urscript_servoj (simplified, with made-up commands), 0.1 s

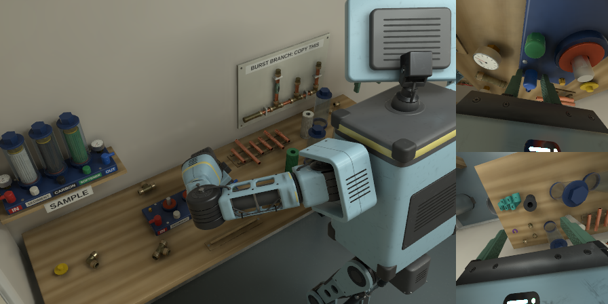R joints 108 65 -87 112 -82 98 -131, 402 -331 270, 0 1 -100, 0 100 1, 110. L joints 72 65 -84 96 103 -59 -67, 426 307 46, 1 -47 -88, 100 2 0, 38. Torso joints 509. Base. Camera -505 876 1190, 64 -39 -67, -54 -84 -2
right: servoj([1.8923, 1.1284, -1.5240, 1.9616, -1.4299, 1.7136, -2.2932])
right: rq_move(0)
left: servoj([1.2644, 1.1276, -1.4681, 1.6823, 1.7958, -1.0315, -1.1676])
left: rq_move(167)
set_torso([0.509])
set_base([0.000, 0.000, 0.0000])

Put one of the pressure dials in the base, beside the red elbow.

right: servoj([1.8909, 1.1281, -1.5246, 1.9607, -1.4304, 1.7128, -2.2941])
left: servoj([1.2716, 1.1318, -1.4646, 1.6901, 1.7965, -1.0410, -1.1592])
set_base([0.000, 0.000, 0.0002])
